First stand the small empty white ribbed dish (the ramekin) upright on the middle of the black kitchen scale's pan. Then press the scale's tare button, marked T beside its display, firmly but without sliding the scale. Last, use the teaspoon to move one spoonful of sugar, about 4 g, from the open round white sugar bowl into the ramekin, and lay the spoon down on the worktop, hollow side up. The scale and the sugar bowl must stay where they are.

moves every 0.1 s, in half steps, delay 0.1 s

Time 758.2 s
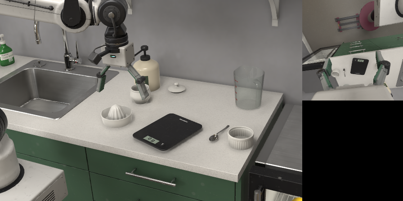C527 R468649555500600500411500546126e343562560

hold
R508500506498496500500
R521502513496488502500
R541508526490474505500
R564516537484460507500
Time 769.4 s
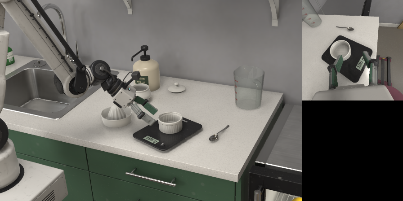C527 R486704614571570492488500401051e386567580

R515536413501502510460
R537544438501500510463
R550550465
R545550488500500504500
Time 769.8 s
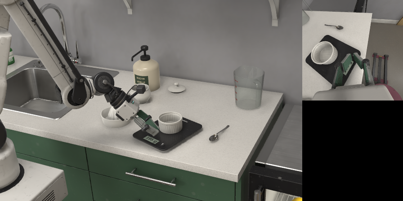C527 R491711602567574493488501401000e394569578

R528546499
R510534501
R502526500
R500522500
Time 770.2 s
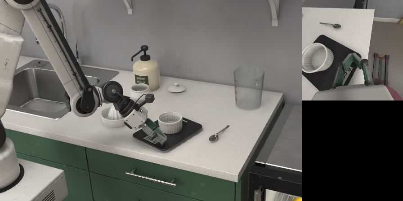C527 R494718602567574492488500401000e403573582

R500518500
hold
hold
hold
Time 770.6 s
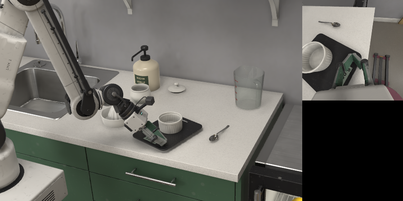C527 R494719602567574492488500401000e405574583

R500490500500502502500
R502472500500506502500
R508458502500520504500
R516454505502538506500
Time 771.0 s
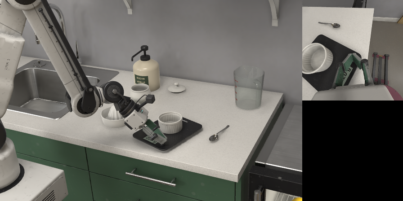C527 R495716602566575489484500401000e401572581

R535456514502558508500
R553458521505576510500
R570460528505586510500
R582466534507590510500
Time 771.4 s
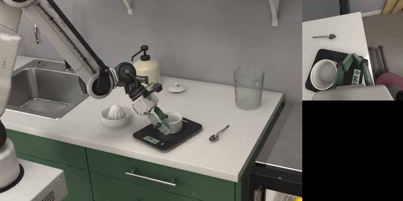C527 R503708605551579467445500416000e401573585

R590472537508592508500
R594476541508592508500
R598482543510592505500
R599486545512592503500
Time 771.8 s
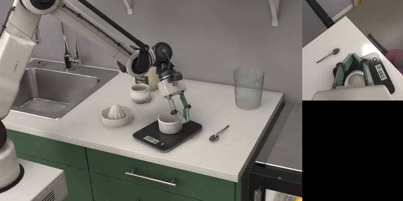C527 R519704612522583450409500459000e416584593

R601490545512592501500
R603494547512590499500
R601500547512590499500
R594504543514588497500
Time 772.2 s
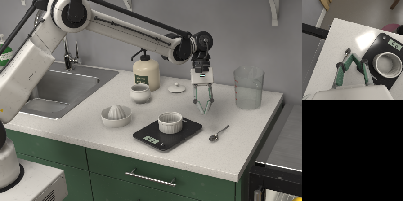C527 R537702621493587451401500514000e436603598

R580512538512578495500
R564516529510566493500
R543520522506544496500
R529520514504526496500
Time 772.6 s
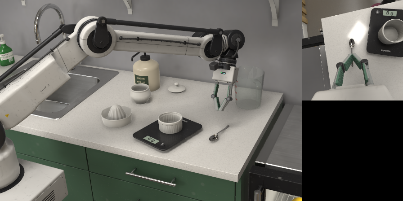C527 R549704627476590463416500554000e449622600

R516516507502512498500
R508510504
R504504502
hold
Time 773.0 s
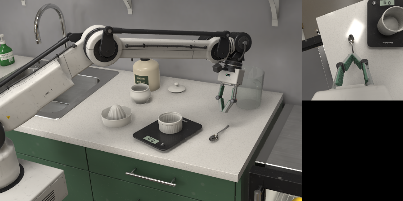C527 R551706628475590465419500558000e451627600

hold
hold
hold
R496520494500500500534
R493540490
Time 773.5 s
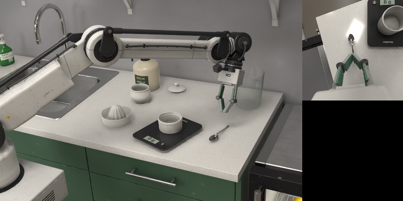C527 R551707628475590465419500558000e451627600

R491562484
R489570483
R489564487
R493550490
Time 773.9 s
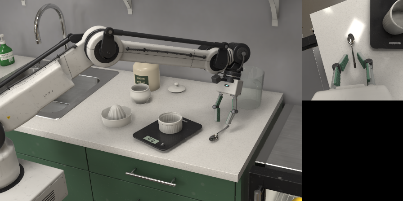C527 R549718625475590465419500558034e452628599

R498536496
R500526498
R500516500
hold
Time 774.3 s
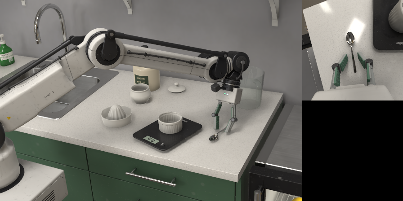C527 R549724625475590465419500558034e453630599

hold
R500502500500502500466
hold
hold
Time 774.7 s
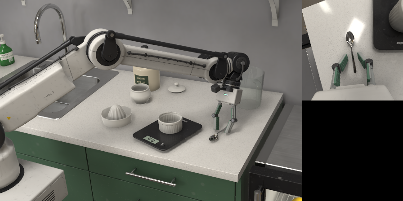C527 R549724625475590466419500559026e453630599

hold
R500500500
hold
hold
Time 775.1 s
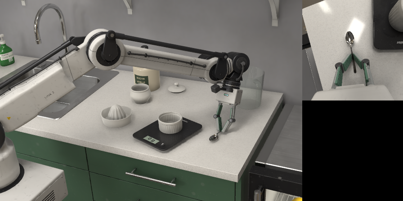C527 R549724625475590465419500559007e453630599

hold
R502480502502500500500
R502460508502504500500
R503434526504514498500
R501422548506526494500
R488418573510536491500
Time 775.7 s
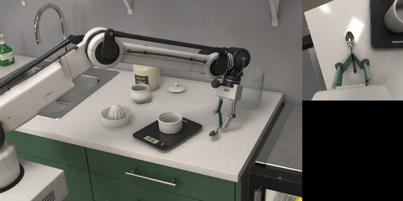C527 R550716627474591468422500563007e452627599

R471424590512540491500
R453436601512542491500
R442448605510542491500
R434456606510540491500
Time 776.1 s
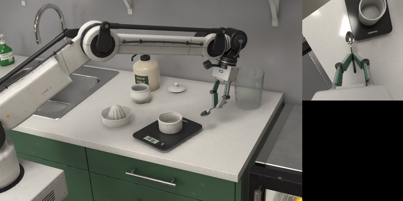C527 R544704643473594480440499580007e446620602

R430464606508540492500
R425470604508540492500
R421476602507538490500
R417480601507538490500
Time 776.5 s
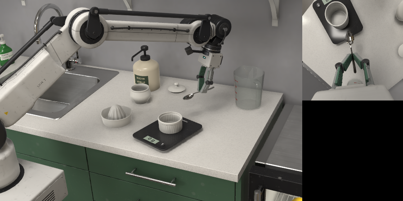C527 R531697662475596491461499592007e437609606

R415482599505538490500
R413488597506538492500
R409492593506538492500
R405498589504538492500
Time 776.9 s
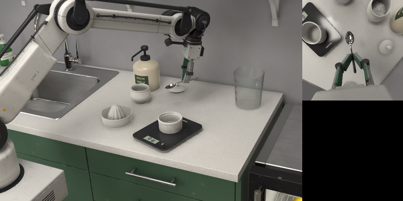C527 R516695679480598499483497599007e426600609

R402504583503538490500
R402514571502534492500
R403520557502530492500
R422522534502522496500
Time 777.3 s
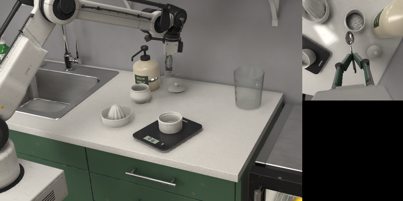C527 R498696693486599504505496600007e416592611

R445520515
R468514502
R484508499
R494504500500500500500
